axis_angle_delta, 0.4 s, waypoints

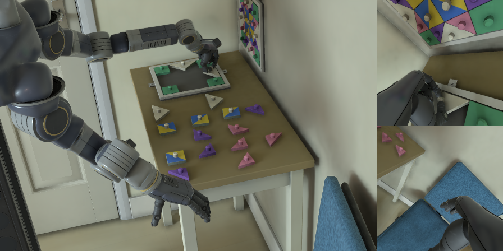R 342 -318 92, 0 0 -100, 100 0 0, 96, tips 15 -12 123, 21 106 124, 4 106 125, -13 107 122, -28 104 102. L 623 520 18, 3 3 -100, -67 -74 -4, 1, tips 18 -34 106, 19 -57 108, 6 -43 68, -10 -41 61, -22 -40 55. Base. Camera 227 -1346 1001, 13 83 -54, 97 -21 -9

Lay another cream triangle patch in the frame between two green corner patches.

right position: 0.0 0.0 0.0; rotation: 0.94 -0.33 0.08 0.1
left position: 0.3 0.1 -0.6; rotation: 0.21 -0.52 0.83 0.1; gripper: 0.0; thumb: 0.0 -0.2 -0.1; index: 0.0 0.2 -0.1; middle: 0.0 0.0 0.0; ring: 0.0 0.0 0.0; little: 0.0 0.0 0.0
base: 0.0 0.0 0.0
